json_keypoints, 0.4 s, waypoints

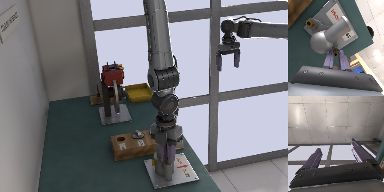R 391 30 180, 0 0 -100, 0 100 0, 94. L -77 604 97, 0 0 -100, -84 -54 0, 18. Base. Camera -894 980 715, 86 -32 -40, -38 -92 -7
{"right": {"points": [391.1, 30.5, 300.3, 391.1, -26.5, 180.3, 391.1, 87.5, 180.3]}, "left": {"points": [-76.4, 604.8, 216.8, -92.7, 593.9, 96.9, -60.4, 614.6, 96.8]}, "base": [0.0, 0.0, 0.000]}

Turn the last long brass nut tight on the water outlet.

{"left": {"points": [-76.9, 604.9, 222.5, -83.9, 586.6, 102.6, -69.8, 622.2, 102.5]}}
